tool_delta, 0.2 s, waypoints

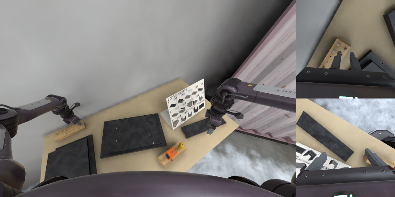R 383 567 270, 16 98 -8, -44 0 -90, 110. L -545 720 347, 0 100 0, 87 0 -49, 24. Base. Head 0 50. Camera 1571, 0 77 64, 100 0 0

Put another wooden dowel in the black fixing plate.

R500500500 L500500512 B500500500
